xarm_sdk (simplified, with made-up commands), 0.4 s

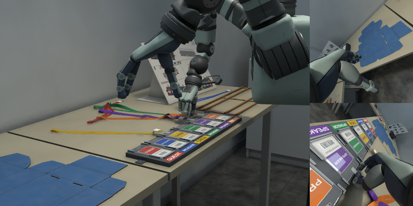R 337 -235 27, 0 0 -100, 37 93 -1, 2, tips 15 28 91, 16 48 92, 5 37 62, -8 34 55. L 327 457 271, 0 0 -100, -100 0 0, 81, tips 13 10 103, 18 -89 104, 3 -90 105, -11 -90 102. Base. Camera 173 1155 427, 20 -95 -24, -98 -20 -2
right.set_servo_cartesian([336.5, -234.6, 26.9, -179.7, -0.2, 158.2])
right.set_gripper_position(22)
right.move_thumb(14.8, 27.5, 90.8)
right.move_index(15.7, 47.5, 91.8)
right.move_middle(4.8, 36.9, 62.1)
right.move_ring(-8.1, 33.9, 55.1)
left.set_servo_cartesian([327.3, 456.9, 270.6, 179.9, -0.1, -90.0])
left.set_gripper_position(850)
left.move_thumb(12.6, 10.3, 103.3)
left.move_index(17.7, -89.0, 104.3)
left.move_middle(3.3, -89.5, 105.3)
left.move_ring(-10.6, -90.1, 102.1)
base.move(0.0, 0.0, 0.0)

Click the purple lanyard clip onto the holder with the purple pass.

right.set_servo_cartesian([327.2, -230.2, 20.2, -179.7, -0.2, 158.2])
right.set_gripper_position(0)
right.move_thumb(13.9, 33.1, 90.8)
right.move_index(16.7, 42.5, 91.8)
right.move_middle(4.7, 37.0, 62.3)
right.move_ring(-8.1, 33.7, 55.0)
left.set_servo_cartesian([327.2, 457.0, 270.6, 179.8, -0.1, -90.0])
base.move(-0.1, 0.1, 0.0)
